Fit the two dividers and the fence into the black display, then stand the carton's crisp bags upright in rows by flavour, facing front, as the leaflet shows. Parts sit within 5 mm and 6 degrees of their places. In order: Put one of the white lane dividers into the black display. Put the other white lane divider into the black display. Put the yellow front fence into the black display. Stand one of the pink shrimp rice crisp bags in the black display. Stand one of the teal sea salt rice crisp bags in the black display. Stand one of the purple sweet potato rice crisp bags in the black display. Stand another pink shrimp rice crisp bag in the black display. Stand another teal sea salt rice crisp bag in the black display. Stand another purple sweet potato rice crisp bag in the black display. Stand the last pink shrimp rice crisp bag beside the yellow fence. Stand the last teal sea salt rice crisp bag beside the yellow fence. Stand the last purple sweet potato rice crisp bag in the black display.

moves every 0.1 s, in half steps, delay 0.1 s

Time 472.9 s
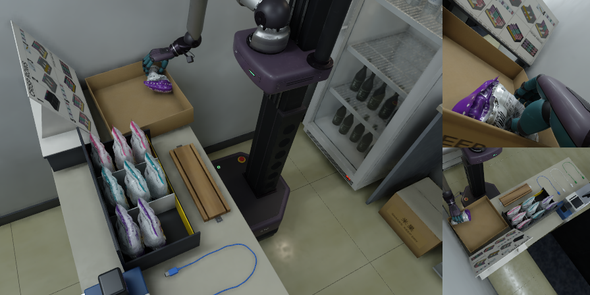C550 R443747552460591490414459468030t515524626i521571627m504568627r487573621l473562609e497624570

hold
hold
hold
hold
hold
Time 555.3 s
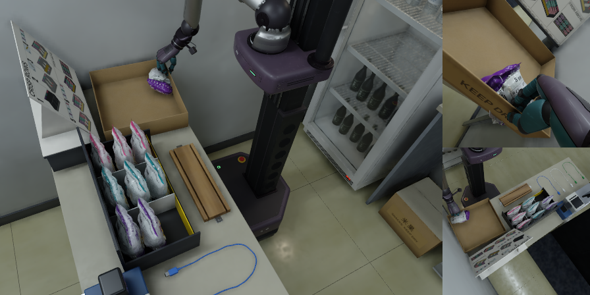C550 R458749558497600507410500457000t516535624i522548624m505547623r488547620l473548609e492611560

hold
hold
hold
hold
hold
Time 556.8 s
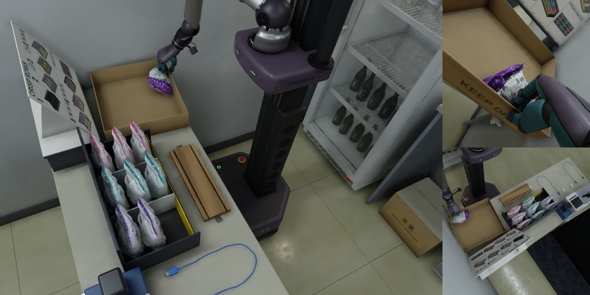C550 R458749558497600506410500457000t516535624i522548624m505547623r488547620l473548609e492611560

hold
hold
hold
hold
hold
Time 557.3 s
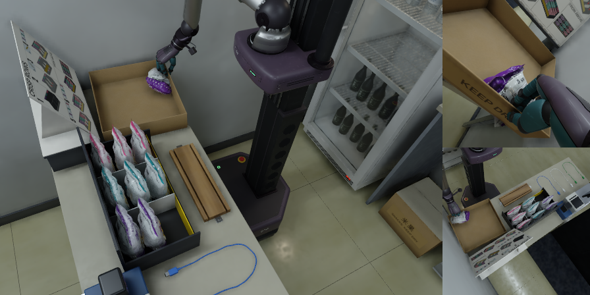C550 R458749557497600506410500457000t516535624i522548624m505548623r488547620l473548609e492611560

hold
hold
hold
hold
hold
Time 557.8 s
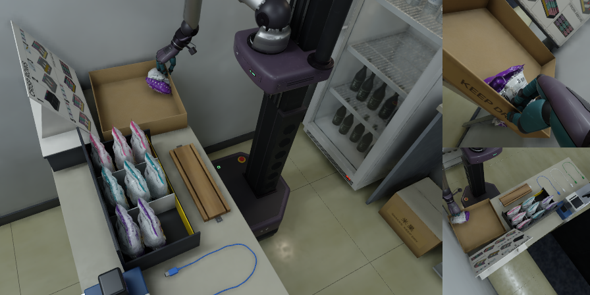C550 R458749557497600506410500457000t516535624i522548624m505548623r488547620l473548609e492611560

R492506497
R491508494500498500500
R486512489
R484510489
R486508487
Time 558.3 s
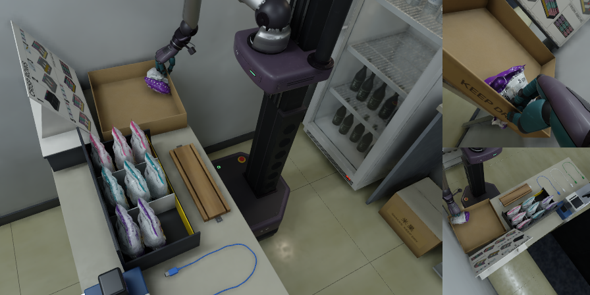C550 R456749557497600506410500456000t516535624i522548624m505548623r488547620l473548609e492611560

R484510487
hold
hold
hold
hold
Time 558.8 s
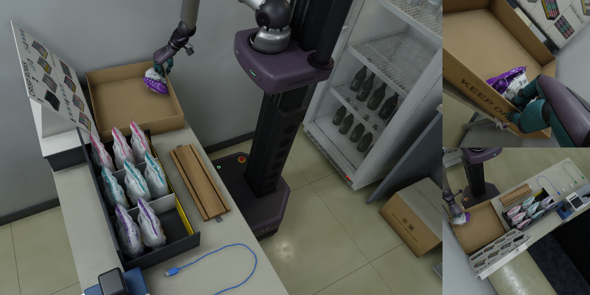C550 R455749556497600506410500456000t516535624i522548624m505547623r488547620l473548609e491611559

hold
hold
hold
hold
hold
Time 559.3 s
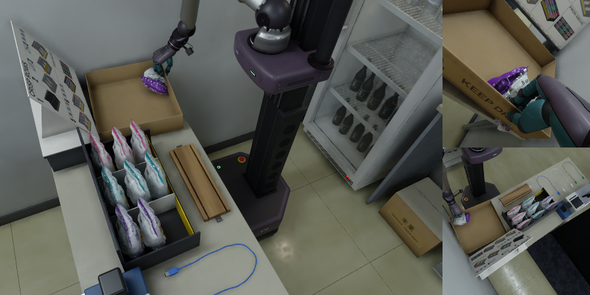C550 R454748555497600506410500456000t516535624i522548625m505548623r488547620l473548609e491610558

hold
hold
hold
hold
hold
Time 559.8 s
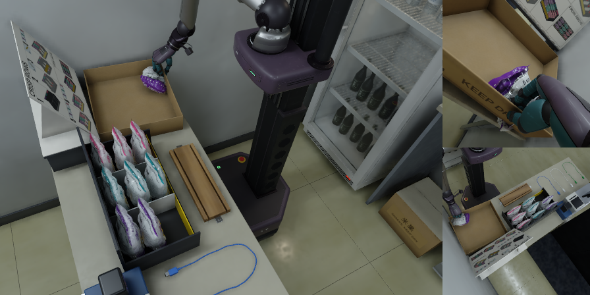C550 R454748555496600506410500456000t517536624i522549625m505549623r487548621l473548609e491611558

hold
hold
hold
hold
hold
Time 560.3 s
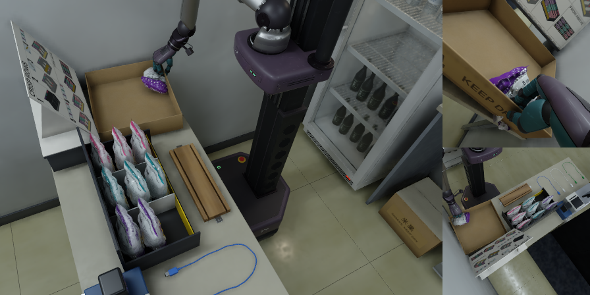C550 R454748555497600506410500456000t517537624i522549625m505549623r487548621l473548609e491611559

hold
hold
hold
hold
hold
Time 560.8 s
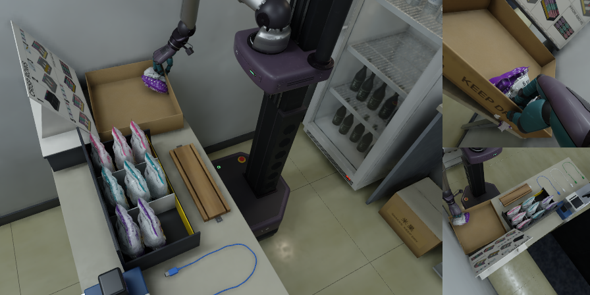C550 R454749555497600506410500456000t517537624i522550625m505549623r487548621l473548609e491611559

hold
hold
hold
hold
hold
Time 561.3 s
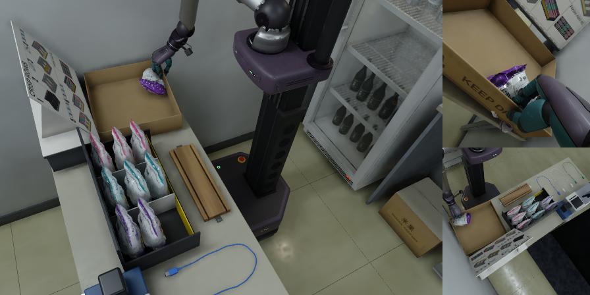C550 R453749555496600506410500456000t517538623i522551625m505550624r487549621l473548609e490611559

hold
hold
hold
hold
hold
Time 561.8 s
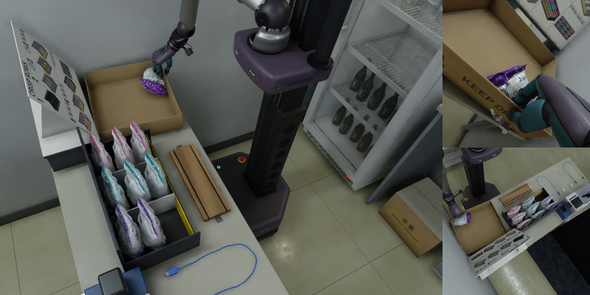C550 R454749555496600506410499456000t517537623i522550625m505550623r487548621l473548609e491611559

hold
hold
hold
hold
hold
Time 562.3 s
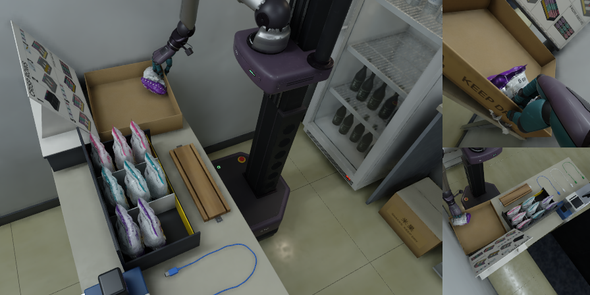C550 R454749555497600506410500456000t517537624i522551625m505550624r487549621l473548609e491611559

hold
hold
hold
hold
hold
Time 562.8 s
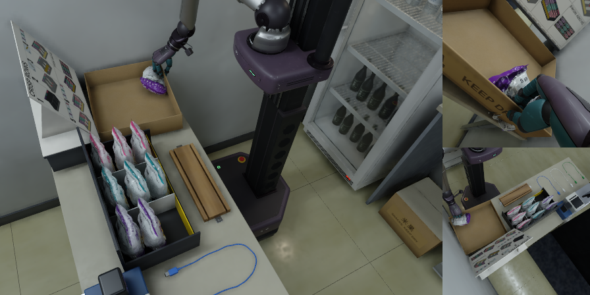C550 R454749555496600506410499456000t517538623i522551625m505550624r487549621l473549609e491611559

hold
hold
hold
hold
hold
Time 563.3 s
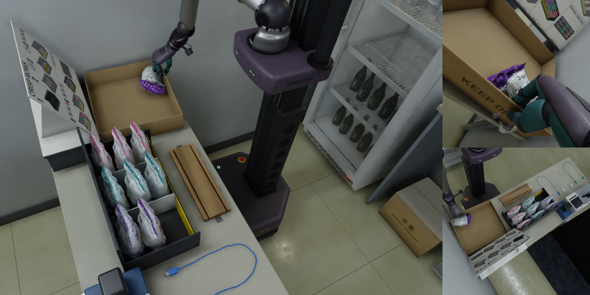C550 R454749555497600506410500456000t517538623i522551625m505550624r487549621l473549609e491611559

hold
hold
hold
hold
hold
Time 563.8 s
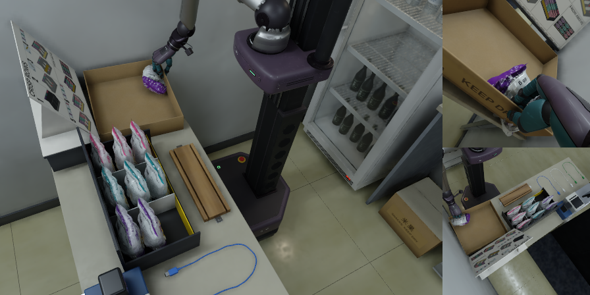C550 R454749556496600506410499456000t517538623i522551625m505550624r487549621l473549609e491611559

hold
hold
hold
hold
hold
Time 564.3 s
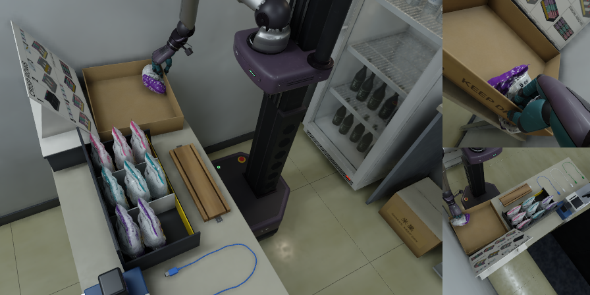C550 R453749555496600506410499455000t517538623i522551625m505550624r487549621l473549609e491611559

hold
hold
hold
hold
hold
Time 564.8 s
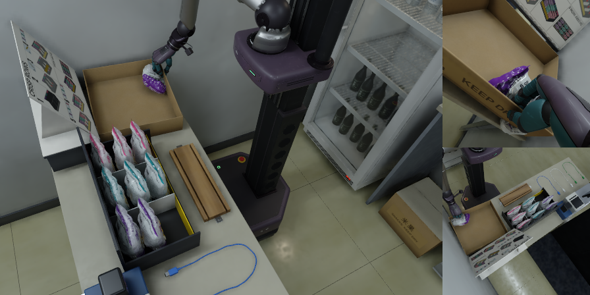C550 R454749555496600506410499456000t517538623i522551625m505550623r487549621l473549609e491611559

hold
hold
hold
hold
hold
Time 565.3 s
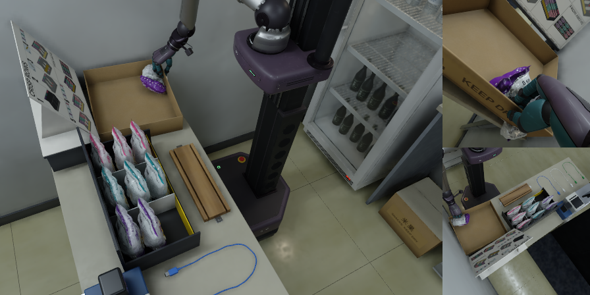C550 R454749555496600506410499456000t517538623i522551625m505550624r487549621l473549609e491611559

hold
hold
hold
hold
hold
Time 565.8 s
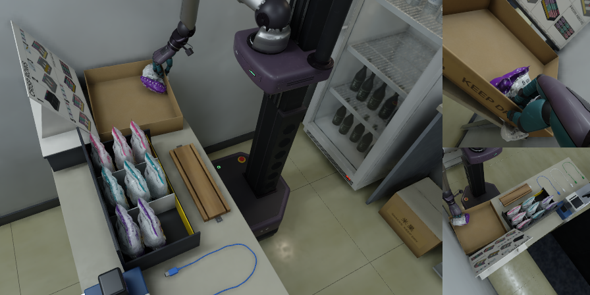C550 R454749555497600506410500456000t517537624i522551625m505550623r487548621l473549609e491611559

hold
hold
hold
hold
hold
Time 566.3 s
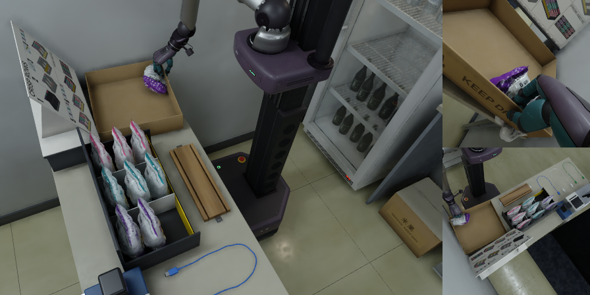C550 R455750555497600506410500456000t517537624i522550625m505549624r487548621l473549609e491611559

hold
hold
hold
hold
hold
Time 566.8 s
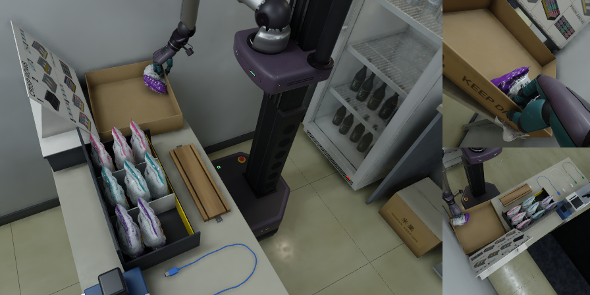C550 R454749555497600506410500456000t517537624i522550625m505549624r487548621l473549609e491611559

hold
hold
hold
hold
hold
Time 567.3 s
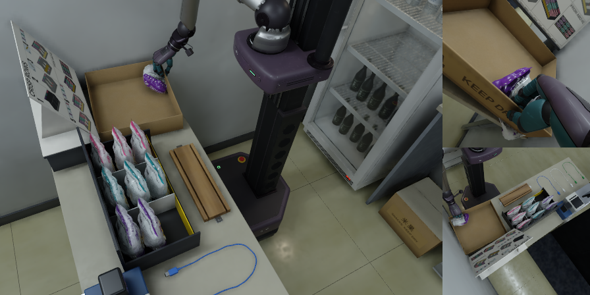C550 R454750555497600506410500456000t517537624i522550625m505549624r487548621l473549609e491612559

hold
hold
hold
hold
hold
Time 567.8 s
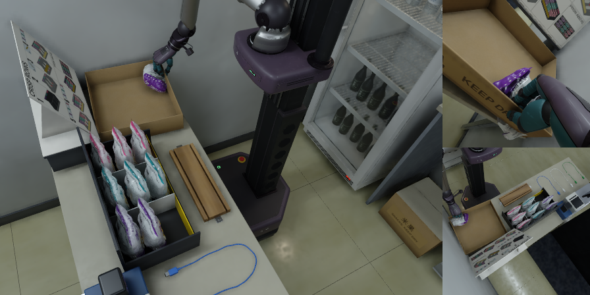C550 R454749556497600506410500456000t517537624i522550625m505549624r487548621l473549609e491611559

hold
hold
hold
hold
hold
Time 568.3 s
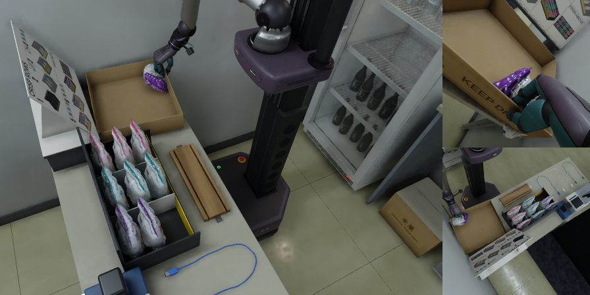C550 R455749556497600506410500456000t517537624i522550625m505549623r487548621l473549609e491611559

hold
hold
hold
hold
hold
